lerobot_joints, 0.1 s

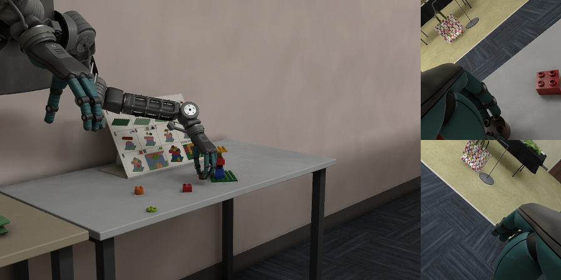R joints 44 47 -22 113 46 -96 31, 563 -298 1137, 0 0 -100, 100 0 0, 96, tips 15 -12 123, 21 106 124, 4 106 125, -13 107 122. L joints -38 36 44 84 86 -62 -70, 244 644 783, 0 0 -100, -95 31 0, 25, tips 15 -24 124, 24 -64 126, 6 -64 125, -10 -41 64. Torso joints 403. Base. Camera 1295 -1034 1308, -51 84 -20, 85 52 0
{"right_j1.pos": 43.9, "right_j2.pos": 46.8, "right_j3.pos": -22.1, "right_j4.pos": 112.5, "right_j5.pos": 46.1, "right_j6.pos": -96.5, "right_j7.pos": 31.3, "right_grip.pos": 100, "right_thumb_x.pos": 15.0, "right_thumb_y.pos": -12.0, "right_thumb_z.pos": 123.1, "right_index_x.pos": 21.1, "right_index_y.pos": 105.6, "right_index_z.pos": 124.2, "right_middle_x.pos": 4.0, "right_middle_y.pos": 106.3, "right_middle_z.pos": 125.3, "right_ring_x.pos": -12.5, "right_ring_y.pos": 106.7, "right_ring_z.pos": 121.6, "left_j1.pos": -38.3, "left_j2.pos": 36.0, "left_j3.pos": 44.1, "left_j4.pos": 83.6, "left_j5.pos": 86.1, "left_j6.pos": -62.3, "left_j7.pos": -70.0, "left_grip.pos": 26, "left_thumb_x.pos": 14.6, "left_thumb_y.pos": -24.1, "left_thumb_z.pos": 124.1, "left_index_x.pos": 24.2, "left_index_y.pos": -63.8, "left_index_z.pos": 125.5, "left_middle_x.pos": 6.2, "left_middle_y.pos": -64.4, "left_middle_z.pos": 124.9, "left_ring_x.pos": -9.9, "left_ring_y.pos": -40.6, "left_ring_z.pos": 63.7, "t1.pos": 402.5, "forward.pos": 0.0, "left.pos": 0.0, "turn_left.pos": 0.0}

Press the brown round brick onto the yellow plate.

{"right_j1.pos": 43.9, "right_j2.pos": 46.8, "right_j3.pos": -22.1, "right_j4.pos": 112.5, "right_j5.pos": 46.1, "right_j6.pos": -96.4, "right_j7.pos": 31.3, "right_grip.pos": 100, "right_thumb_x.pos": 14.9, "right_thumb_y.pos": -12.0, "right_thumb_z.pos": 123.1, "right_index_x.pos": 21.1, "right_index_y.pos": 105.6, "right_index_z.pos": 124.2, "right_middle_x.pos": 3.9, "right_middle_y.pos": 106.3, "right_middle_z.pos": 125.3, "right_ring_x.pos": -12.6, "right_ring_y.pos": 106.7, "right_ring_z.pos": 121.6, "left_j1.pos": -41.3, "left_j2.pos": 39.4, "left_j3.pos": 47.6, "left_j4.pos": 86.0, "left_j5.pos": 90.0, "left_j6.pos": -68.1, "left_j7.pos": -72.3, "left_grip.pos": 11, "left_thumb_x.pos": 16.2, "left_thumb_y.pos": -41.1, "left_thumb_z.pos": 120.1, "left_index_x.pos": 22.4, "left_index_y.pos": -54.4, "left_index_z.pos": 123.0, "left_middle_x.pos": 6.2, "left_middle_y.pos": -58.7, "left_middle_z.pos": 123.0, "left_ring_x.pos": -9.9, "left_ring_y.pos": -40.6, "left_ring_z.pos": 61.7, "t1.pos": 402.8, "forward.pos": 0.0, "left.pos": 0.2, "turn_left.pos": 0.0}
